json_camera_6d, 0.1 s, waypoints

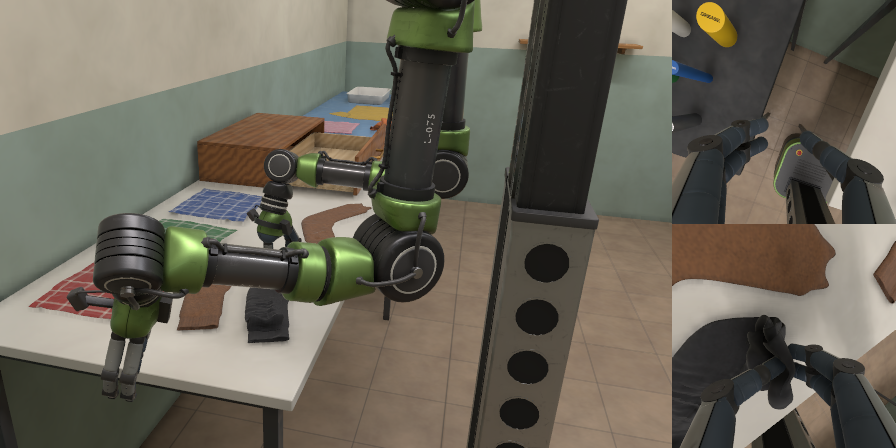R -120 90 1333, 16 79 59, 59 -56 58, 0, tips 0 -6 140, 12 11 145, -12 11 145. L -286 211 778, -24 91 35, -3 -37 93, 34, tips 0 26 145, 12 -25 147, -12 -25 147. Base. Camera 642, 3 -93 -37
{"right": {"position": [-0.120, 0.090, 1.333], "rotation": [-0.794, -0.253, 0.553, 0.585, -0.562, 0.585], "gripper": 0.000, "thumb": [0.000, -0.006, 0.140], "index": [0.012, 0.011, 0.145], "middle": [-0.012, 0.011, 0.145]}, "left": {"position": [-0.286, 0.211, 0.778], "rotation": [-0.971, -0.212, -0.115, -0.029, -0.369, 0.929], "gripper": 0.034, "thumb": [0.000, 0.026, 0.145], "index": [0.012, -0.025, 0.147], "middle": [-0.012, -0.025, 0.147]}, "base": [0.000, 0.000, 0.000]}

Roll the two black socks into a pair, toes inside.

{"right": {"position": [-0.124, 0.082, 1.309], "rotation": [-0.881, -0.210, 0.425, 0.431, -0.729, 0.532], "gripper": 0.000, "thumb": [0.000, 0.013, 0.129], "index": [0.012, -0.008, 0.136], "middle": [-0.012, -0.010, 0.135]}, "left": {"position": [-0.285, 0.211, 0.777], "rotation": [-0.970, -0.215, -0.116, -0.029, -0.371, 0.928], "gripper": 0.034, "thumb": [0.000, 0.026, 0.145], "index": [0.012, -0.025, 0.147], "middle": [-0.012, -0.025, 0.147]}, "base": [0.000, 0.000, 0.000]}
